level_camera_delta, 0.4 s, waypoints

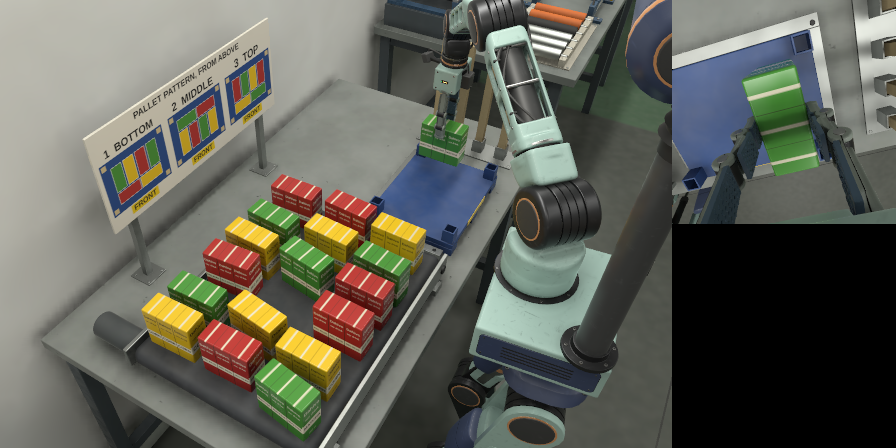R 290 940 1371, 0 100 0, 51 -1 86, 51. Base. Camera 1065, 0 69 73, 100 0 0

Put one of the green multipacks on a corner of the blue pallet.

R495541499499500499487 B500500500
